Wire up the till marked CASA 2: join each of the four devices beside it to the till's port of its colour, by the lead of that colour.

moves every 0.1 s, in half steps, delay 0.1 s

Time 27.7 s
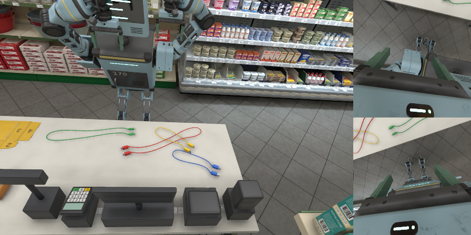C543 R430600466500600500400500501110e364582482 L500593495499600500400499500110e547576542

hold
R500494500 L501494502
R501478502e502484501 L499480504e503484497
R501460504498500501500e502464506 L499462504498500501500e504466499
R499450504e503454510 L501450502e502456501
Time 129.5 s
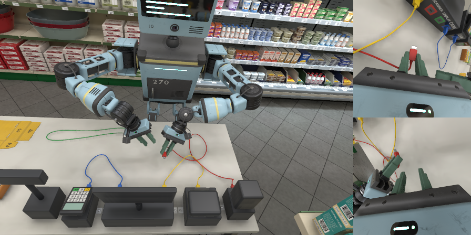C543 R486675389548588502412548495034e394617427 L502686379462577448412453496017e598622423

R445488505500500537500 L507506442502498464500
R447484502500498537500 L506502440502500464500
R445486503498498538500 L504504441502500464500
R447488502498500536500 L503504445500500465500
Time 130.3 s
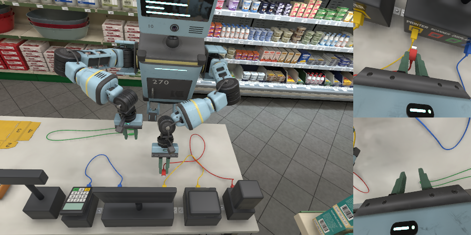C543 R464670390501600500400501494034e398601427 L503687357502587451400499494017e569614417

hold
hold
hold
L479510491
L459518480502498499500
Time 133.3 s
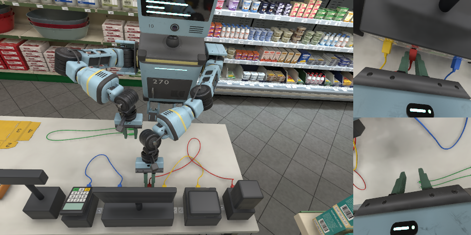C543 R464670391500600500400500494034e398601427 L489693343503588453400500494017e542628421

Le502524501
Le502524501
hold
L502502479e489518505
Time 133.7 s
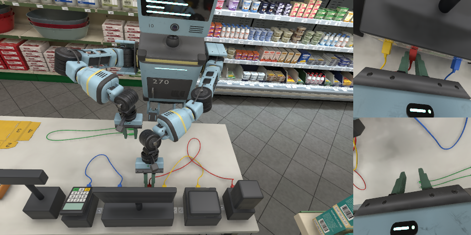C543 R464670391500600500400500494034e398600427 L489693343503588453400500494017e543631421

L502500470e474518509
L502500470
hold
hold
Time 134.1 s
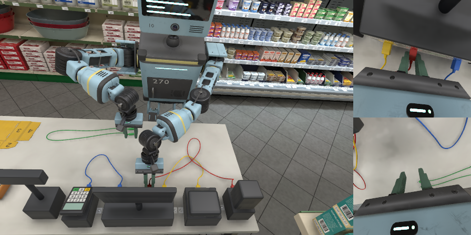C543 R464670391500600499400500494034e398601427 L489693343503589454400501494017e540634422

hold
L500500485
L500500500
L499500502
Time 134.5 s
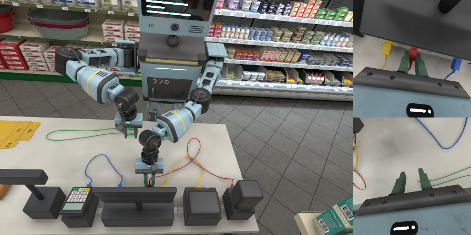C543 R464670391500600499400500494034e398601427 L489693343503589454400500494017e542634421

L499500502
hold
hold
L499498502500500500517
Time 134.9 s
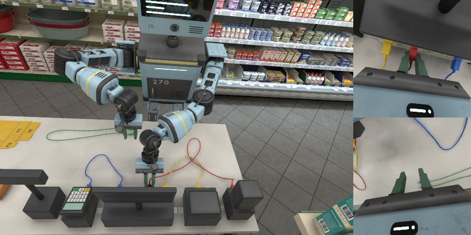C543 R464670390500600500400500494034e398601427 L489693342503588452400500494017e545633420

hold
hold
hold
R499502502500498500500 L501496502
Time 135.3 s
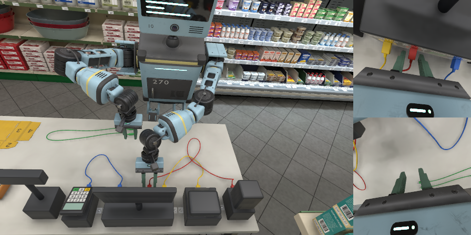C543 R464670390500600500400500494034e398601427 L489693343503588452400500494034e545633420

R497508511495482497500 L503476518
R492516523491464496500 L508454535502500499500
R491520534488450495500 L521446554504500499500
R490524538488444493500 L536452569508500500500
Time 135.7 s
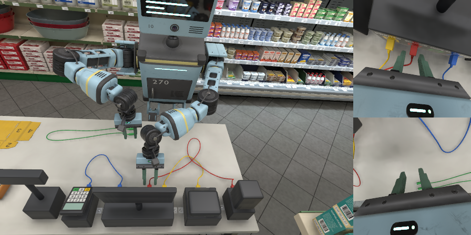C543 R463672393502600496402501480034e395602429 L490688347503588452400500494034e550630419

R488526539486442494500e455518531 L551462577511500501500e593468493
R488526539486440494500e455516533 L561472583513500501500e595472498
R488524539486440494500e456520535 L565478586513500501500e592480503
R488526539488442493500e456526537 L564480586513500501500e588486509
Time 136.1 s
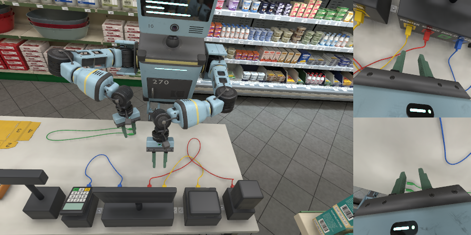C543 R461677401511599489420502440034e385606435 L500679363503591458400500494034e570624417

R490524538490442488500e456528542 L564478586513500501500e583488514
R490524538496440485500e456530543 L563478584515500500500e576486518
R488526539496440487500e460530544 L563478584515500500500e577486522
R489528541496440487500e466530541 L563480584513500501500e573488525
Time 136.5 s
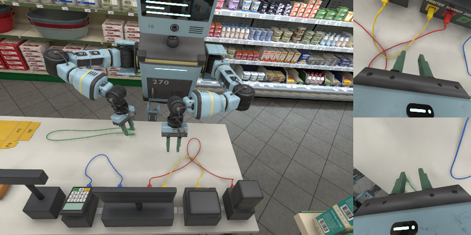C543 R459682410525596489454502411034e376612444 L514674381502594466400500494034e588621420

R489526541498440486500e471524537 L565480584513500501500
R488524539498442486500 L565478586515500500500
R490520532496450487500 L563478584514500498500
R493516527497460488500 L562478582512500499500
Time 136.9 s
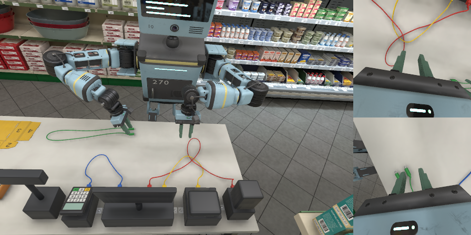C543 R456688419537593501497502400034e369618452 L528670399501597474400500494034e605618426

R496510516498474494500 L553482572511500501500
R500504506499488498500 L543486558511500501500
L526492534
L510498514
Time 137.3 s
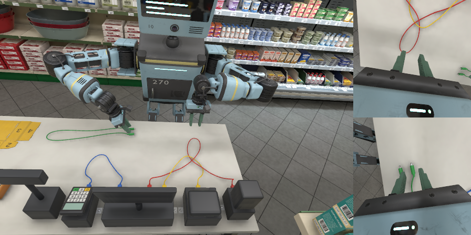C543 R455690423542591507517500402034e367620455 L540665415501598481400500495034e617617434

hold
hold
R500500500
hold
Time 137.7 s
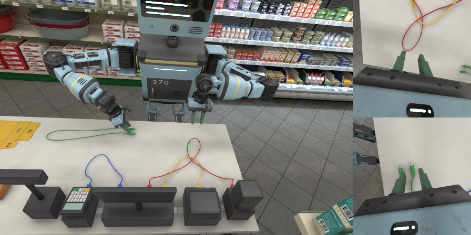C543 R455690423542591507518500402034e367620455 L541665416501598483400500494034e618617435

R500504500
R504522501
R509542502500498500500
R507546502
R504540501
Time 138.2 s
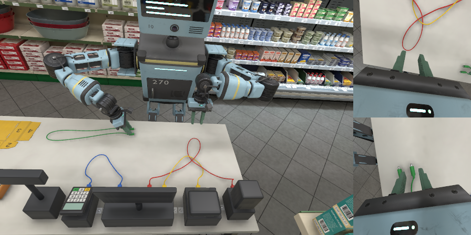C543 R456695423542591508518500402034e368622453 L541665416501598483400500495034e618617435

R504526499
R502512499
hold
hold
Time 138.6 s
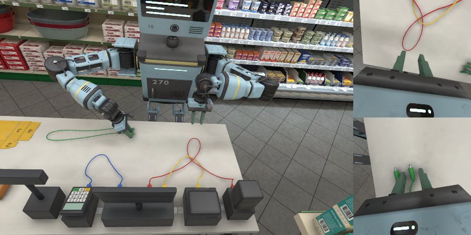C543 R457701423542591508519500402034e370624451 L541665416501598483400500495034e618617435

R500502500500500500466
hold
hold
L501500498
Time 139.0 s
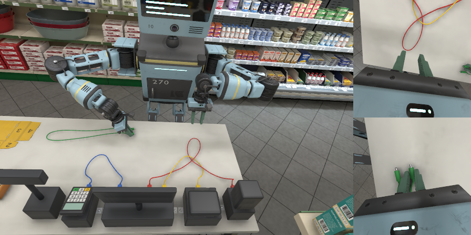C543 R457701423542591508518500402012e370624451 L541665417501598482400500495034e618617435

hold
hold
hold
hold
R495474495e499482504
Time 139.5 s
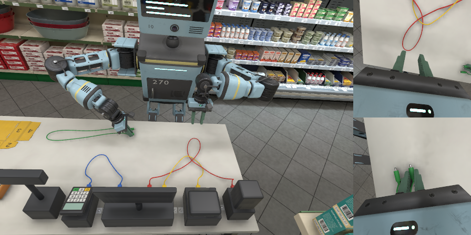C543 R457701423542591508519500402011e370624451 L541665416501598483400500495034e618617435

R489448489500502500500
R480448481500510500500
R472466475500518500500
R463478465500526500500
